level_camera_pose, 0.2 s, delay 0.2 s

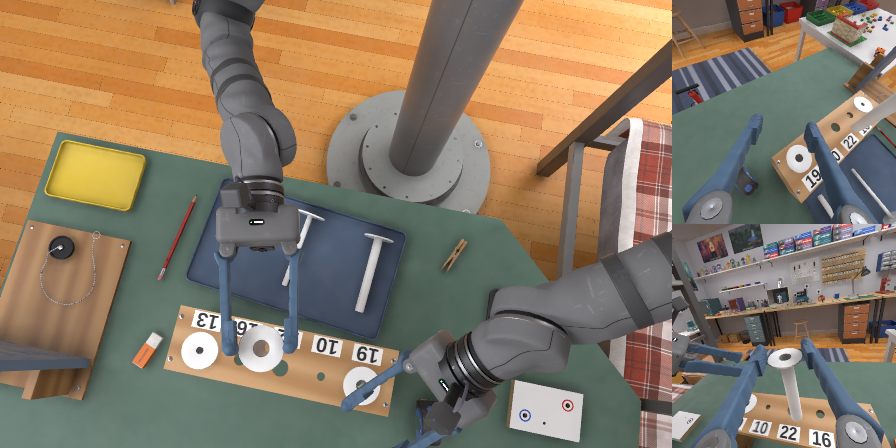R -82 645 18, 4 4 -100, -100 -1 -4, 53. L 57 722 -88, -61 64 -46, -58 4 82, 66. Camera 979, 1 97 24, 100 -1 0
R479661255504504400400499496053 L514680228439564454442504582066

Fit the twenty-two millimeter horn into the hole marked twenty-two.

R482663248506500400400500494044
